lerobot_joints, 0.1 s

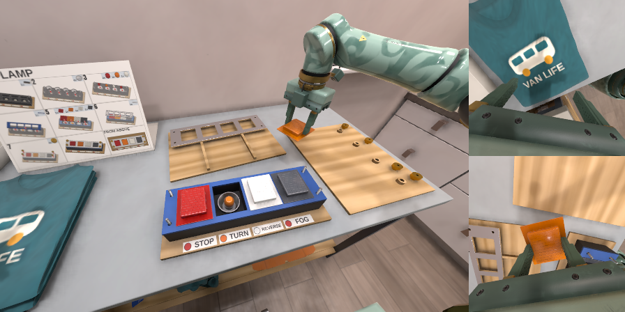R joints 121 52 -92 92 -123 120 65, 576 -307 912, 0 0 -100, -91 -41 0, 55. L joints 92 86 -51 115 157 -145 46, 424 444 940, 0 0 -100, -66 -75 0, 110. Torso joints 158. Base. Head -14 46. Camera 232 -20 1189, 68 -17 -72, -25 -97 0
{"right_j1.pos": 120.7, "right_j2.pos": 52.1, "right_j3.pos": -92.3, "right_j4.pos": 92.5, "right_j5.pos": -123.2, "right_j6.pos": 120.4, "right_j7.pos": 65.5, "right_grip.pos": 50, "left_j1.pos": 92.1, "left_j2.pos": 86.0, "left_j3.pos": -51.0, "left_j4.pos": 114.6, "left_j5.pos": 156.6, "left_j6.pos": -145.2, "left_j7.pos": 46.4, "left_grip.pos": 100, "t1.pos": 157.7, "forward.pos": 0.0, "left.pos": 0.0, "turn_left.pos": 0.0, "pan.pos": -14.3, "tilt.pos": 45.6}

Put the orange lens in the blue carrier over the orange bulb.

{"right_j1.pos": 121.1, "right_j2.pos": 49.9, "right_j3.pos": -90.9, "right_j4.pos": 101.9, "right_j5.pos": -120.8, "right_j6.pos": 120.5, "right_j7.pos": 62.1, "right_grip.pos": 43, "left_j1.pos": 92.1, "left_j2.pos": 86.0, "left_j3.pos": -51.0, "left_j4.pos": 114.6, "left_j5.pos": 156.6, "left_j6.pos": -145.1, "left_j7.pos": 46.4, "left_grip.pos": 100, "t1.pos": 157.7, "forward.pos": 0.0, "left.pos": -0.2, "turn_left.pos": 0.0, "pan.pos": -14.2, "tilt.pos": 45.6}
